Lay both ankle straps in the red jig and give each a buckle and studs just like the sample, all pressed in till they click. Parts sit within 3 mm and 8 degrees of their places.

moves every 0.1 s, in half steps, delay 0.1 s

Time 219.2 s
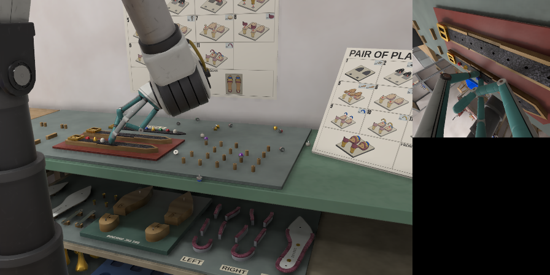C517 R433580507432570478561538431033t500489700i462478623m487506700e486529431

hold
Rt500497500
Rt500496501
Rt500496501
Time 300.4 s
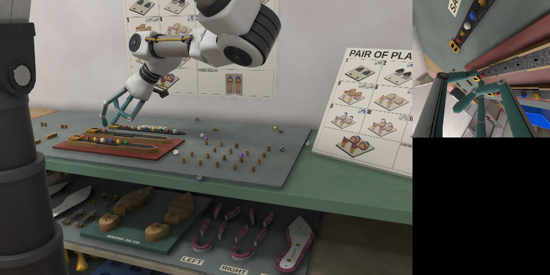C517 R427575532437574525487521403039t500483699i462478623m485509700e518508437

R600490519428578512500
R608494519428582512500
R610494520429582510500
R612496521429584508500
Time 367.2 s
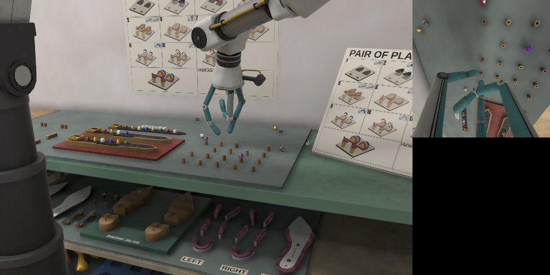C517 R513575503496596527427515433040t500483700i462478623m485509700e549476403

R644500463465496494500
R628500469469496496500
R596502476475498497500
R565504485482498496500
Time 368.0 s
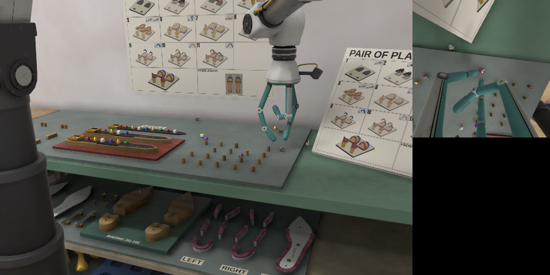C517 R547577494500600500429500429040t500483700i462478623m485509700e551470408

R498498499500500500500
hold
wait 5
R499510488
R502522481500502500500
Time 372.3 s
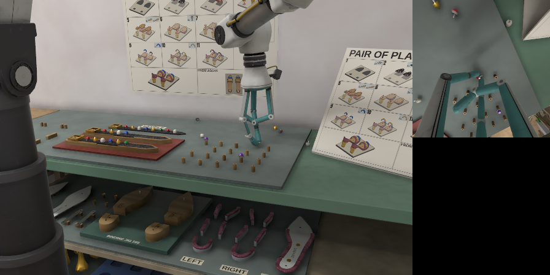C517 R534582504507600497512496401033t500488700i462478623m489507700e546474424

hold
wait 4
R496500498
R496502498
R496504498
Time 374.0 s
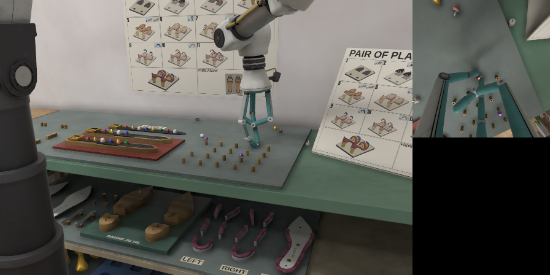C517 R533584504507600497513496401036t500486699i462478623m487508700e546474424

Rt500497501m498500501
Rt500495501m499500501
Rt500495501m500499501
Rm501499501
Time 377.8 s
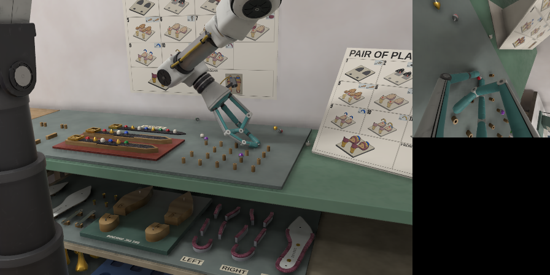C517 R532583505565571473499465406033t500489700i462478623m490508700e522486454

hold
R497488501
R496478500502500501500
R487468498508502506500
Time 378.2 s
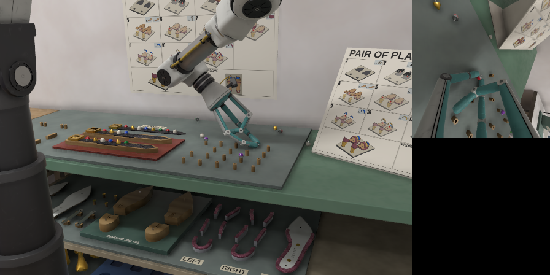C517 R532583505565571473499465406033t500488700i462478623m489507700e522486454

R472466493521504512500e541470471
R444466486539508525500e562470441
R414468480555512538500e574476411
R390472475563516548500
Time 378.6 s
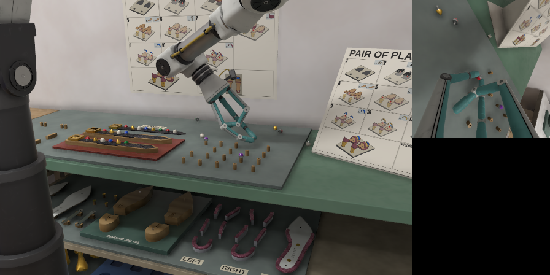C517 R528579505560577479500474404033t500488700i462478623m489507700e528482450

R375476473567518555500
R368480474566520556500
R365486477565520558500
R363490476562520561500
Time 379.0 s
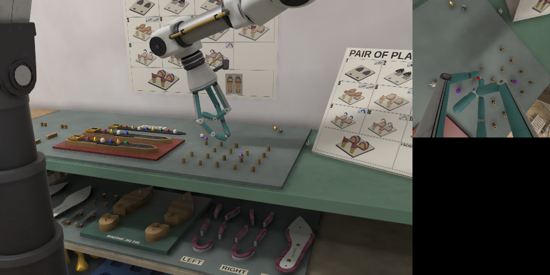C517 R509576503535593505493508401033t500488700i462478623m489507700e539481432

R363496476559520562500
R363498476555520565500
R363502476554518566500
R363506476554516568500
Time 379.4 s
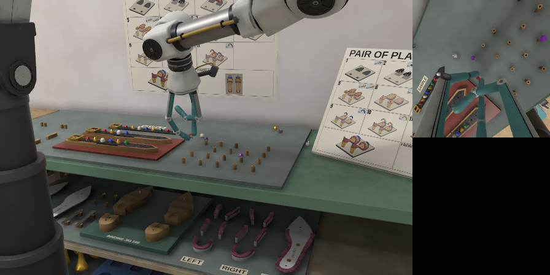C517 R485576501505594534475535410033t500488700i462478623m489507700e543486414

R366510475553516570500
R375516477549514568500
R389520477544510566500
R414524480534506550500
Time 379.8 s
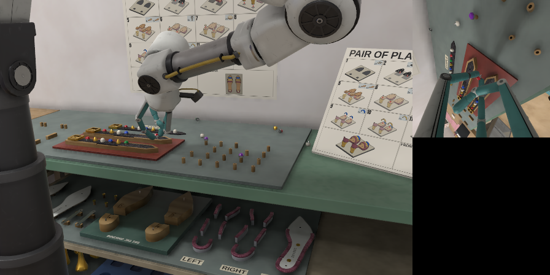C517 R462576499477577560451544425033t500488700i462478623m489507700e540496395

R440526482521502535500
R465518490513500520500
hold
hold
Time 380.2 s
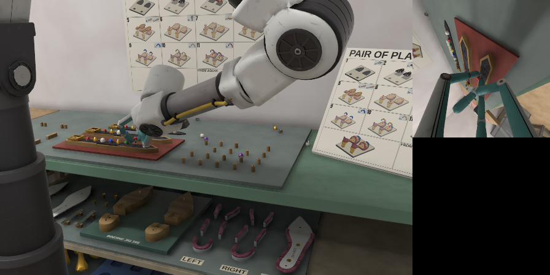C517 R450578497463560571439541433033t500488700i462478623m489507700e532505382

hold
hold
hold
hold
hold
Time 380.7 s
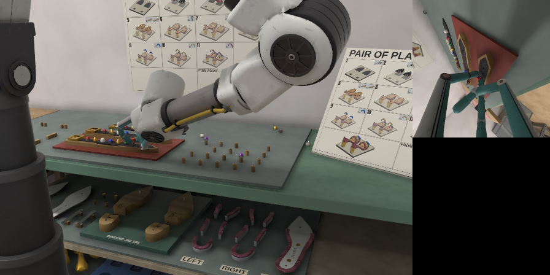C517 R449579497462558571438541433033t500488700i462478623m489507700e531506381

hold
hold
R498500499
R500502500499500497500
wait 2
R498500499
R498502499
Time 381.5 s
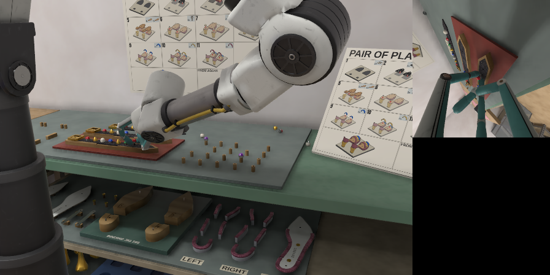C517 R450579497462559571438541433033t500488700i462478623m489507700e531506381

R498504499
R498506499
hold
hold
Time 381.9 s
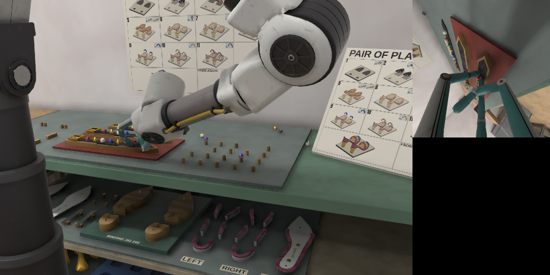C517 R450580497462559571438541433033t500488700i462478623m489507700e531507381

hold
hold
hold
hold
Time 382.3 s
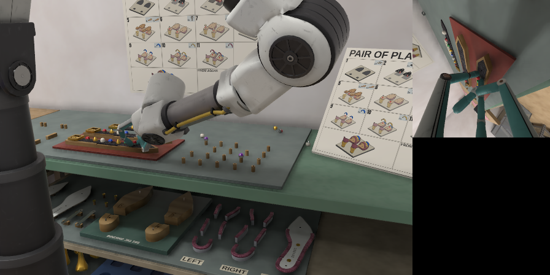C517 R450580497462559571438541433033t500488700i462478623m488506700e531507381

hold
Rt500498499m497502500
hold
hold
Rt500496501
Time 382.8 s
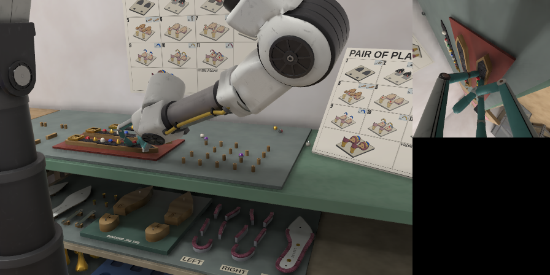C517 R450581497462559571438541433036t500487699i462478623m486508700e531507381

Rt500496501
hold
hold
hold
hold
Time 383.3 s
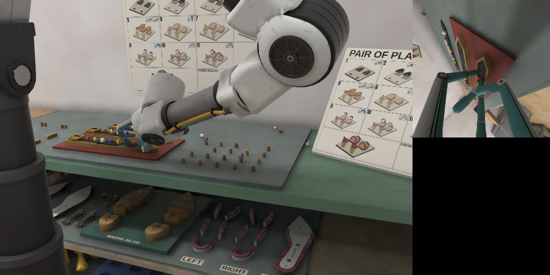C517 R450581497462559571438541433039t500483700i462478623m485508700e531507381

R498484499
R499474502
R509468509494504499500
R522470519487506498500
R553474541478514496500
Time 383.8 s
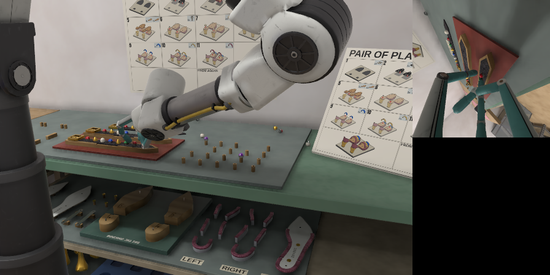C517 R450578497462560571438541433039t500483700i462478623m485508700e532505382

R582480560468520493500
R607484577462524491500
R617488584459526489500
R623492586457528488500
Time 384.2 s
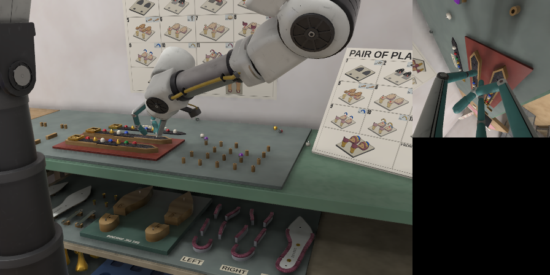C517 R462575506471570565433533434039t500483700i462478623m485508700e539497394

R623494586460530487500
R612498581462528486500
R599500570469526487500
R572502553476522490500
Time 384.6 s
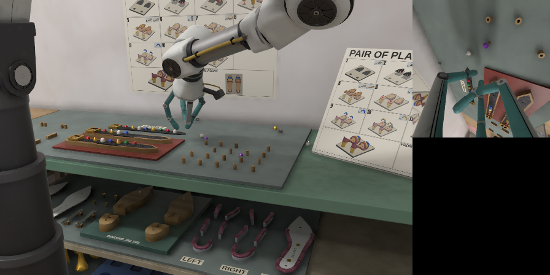C517 R483576519485584551425524439039t500483700i462478623m485508700e543489410

R550504535484516492500
R524504518489510495500
R510500507
hold
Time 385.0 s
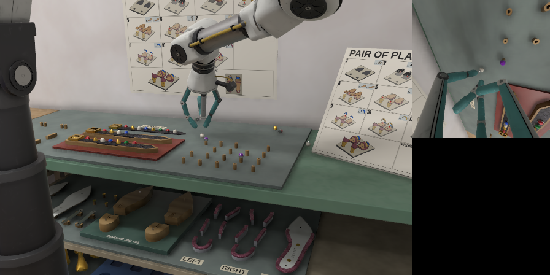C517 R493577526494590543420521444039t500483700i462478623m485508700e542487419

hold
R498498499
hold
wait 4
R499518493521500502500
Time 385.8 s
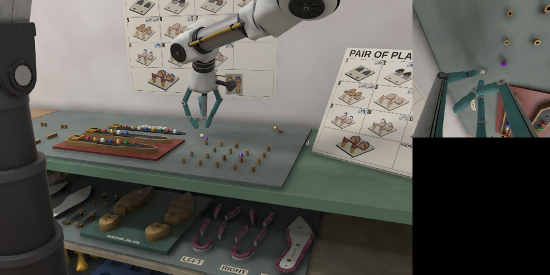C517 R494577526494591542420521444039t500483700i462478623m485508700e542486420

R499538488537498502500
R498546486536498504500
R496536494
R496522505
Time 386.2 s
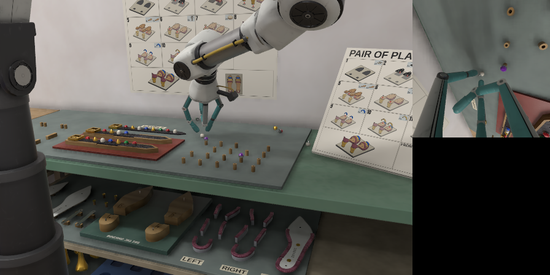C517 R494582526493584553420527447039t500483700i462478623m485508700e541491412

R496514509
R496506505
hold
hold
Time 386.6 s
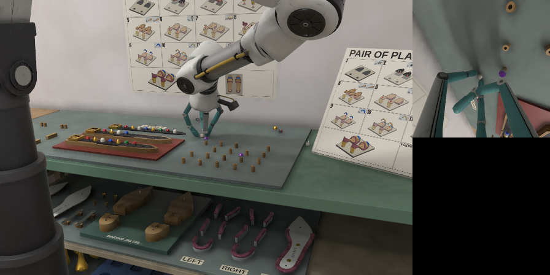C517 R494585527492582557420528448039t500483700i462478623m485508700e540494411

hold
Rt500503500m503498500
hold
Rt500503500m503498500
Rt500503500m503498500
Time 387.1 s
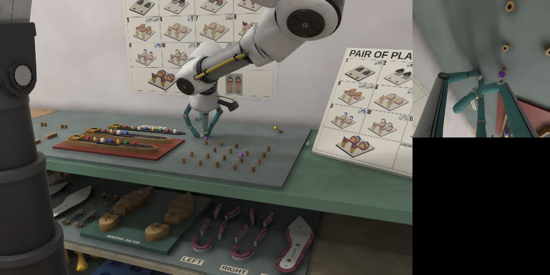C517 R494585527492582557419528448036t500485700i462478623m487507700e540494411

Rt500504500m504498500
Rm505498499
Rt500505499m506498498
Rt500505498m505498498
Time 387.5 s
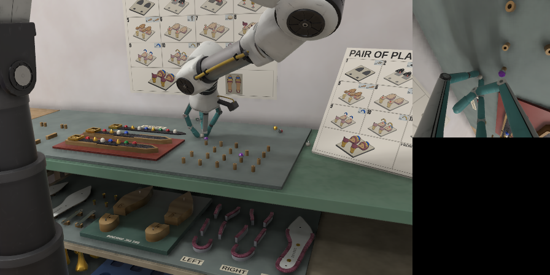C517 R494585527492582557419528448034t500487700i462478623m488507701e540494411

hold
Rt500505498m505497498
Rm505496498
Rt500504499
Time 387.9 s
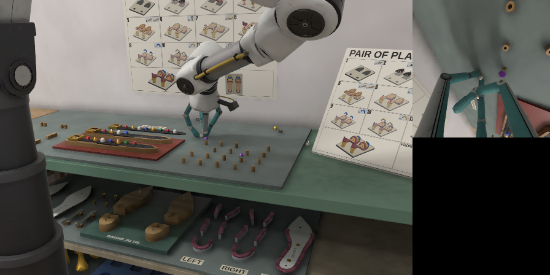C517 R494585527492582557419528448033t500489699i462478623m488507700e540494411

Rt500503499m504495498
hold
R497494501496508503500
R496484503489520513500
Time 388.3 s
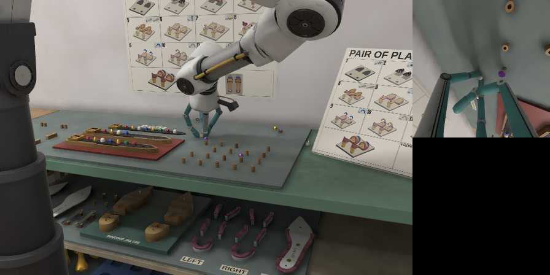C517 R494585527492582557419528448033t500489699i462478623m488507700e540494411

R495474506478542523500
R494470508466568534500t500501500
R490474511458588542500
R490480511453600542500
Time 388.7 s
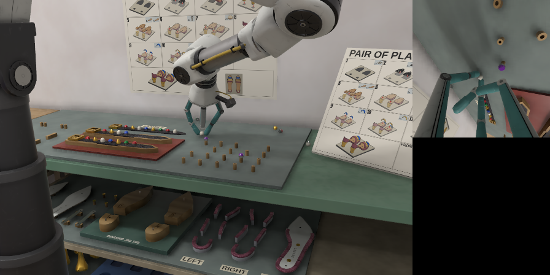C517 R494583527494586550409515462033t500489700i462478623m488507700e539493414

R489484513450606538500t500503500
R489488513451608532500t500504499
R489494513450610525500t500505498
R489498513452612517500
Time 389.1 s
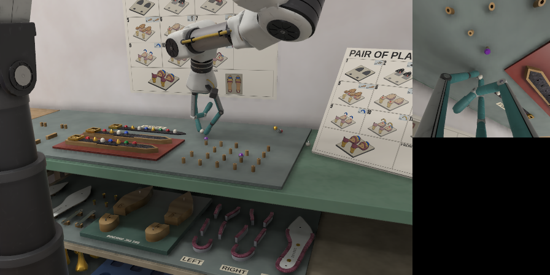C517 R493581528496596528402491518033t500488700i462478623m489507700e534496426

R491506509457604510500e445514582
R492512507464584505500
R496512505477558502500
R496508500487532500500
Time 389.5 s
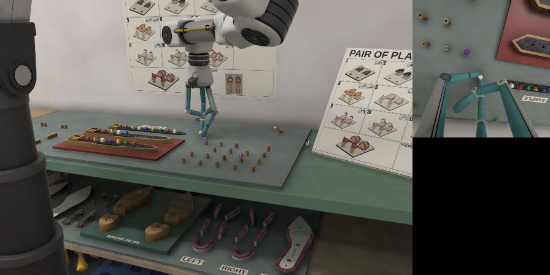C517 R492582529498600506429494570033t500489699i462478623m488507700e525499439

hold
hold
hold
hold
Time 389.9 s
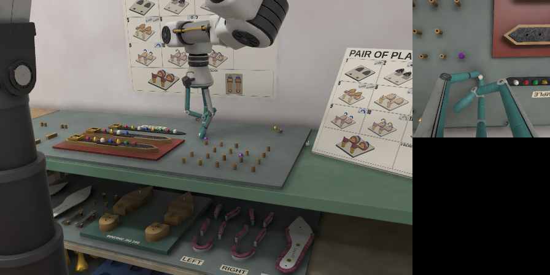C517 R492583528498600500439499579033t500489699i462478623m488507700e522499442

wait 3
R498500499
R498502499499500502500
R498504499
hold
Rt500501500
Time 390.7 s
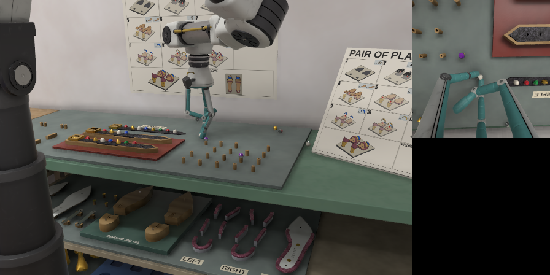C517 R492584528497600500439499579033t500489699i462478623m489507700e522499442

Rm503497499
Rt500502500
Rt500503500
hold
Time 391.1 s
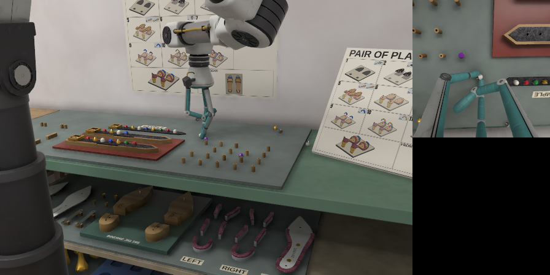C517 R492584528497600500439499579033t500488700i462478623m489507700e522499442

Rt500503499
Rt500499499m498501500
Rt500498500m497502500
Rt500498499
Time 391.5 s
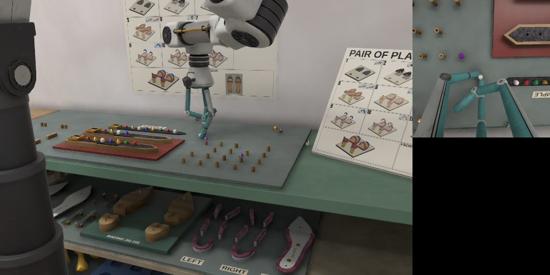C517 R492584528497600500439499579034t500488699i462478623m488507699e522499442

Rt500497500m497502501
Rm497502501
Rt500495501
Rt500495501
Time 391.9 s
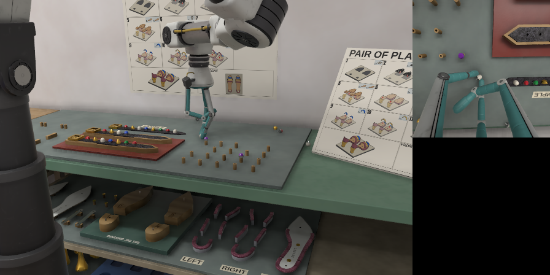C517 R492584528497600500439499579036t500485699i462478623m487508699e522499442

Rt500494501
Rt500494501m498501501
Rm499501501
Rt500497501
Rt500499501m500501501
Rt500501501
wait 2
R498490499
R498478499500496500500t500500499m500499499
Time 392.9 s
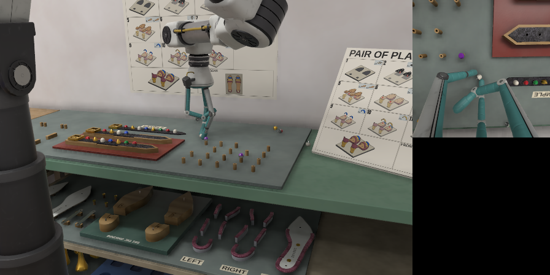C517 R492584528497600500439499579039t500482700i462478623m487509700e522499442

R498472499501478498500
R496472498502456496500m499500499
R494478499501426494500m498501500
R494482499500402491500
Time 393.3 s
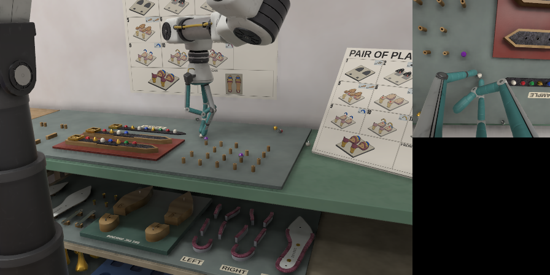C517 R492581528498600500432499573039t500482699i462478623m487508699e523498442

R494486499499384488500t500501500
R494488499497378488500
R492490498495376487500
R492490498494376486500e510464520
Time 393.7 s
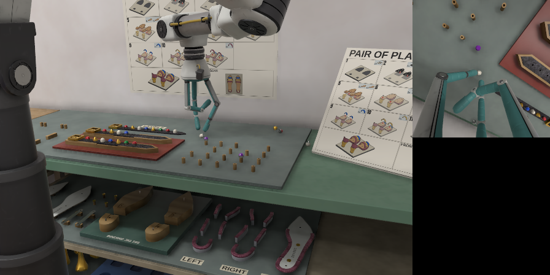C517 R492579528504600500403503524039t500482699i462478623m485509699e525493445

R492492498491376487500e509462522
R493494497489376486500
R492494498486376487500
R492494498485376486500
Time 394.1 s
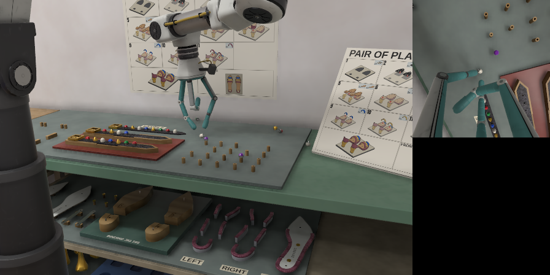C517 R491578528511599501410510457039t500483699i462478623m485509699e526488448

R492494498482376487500
R492496498480376486500
R492496498478378485500
R492498498477378484500
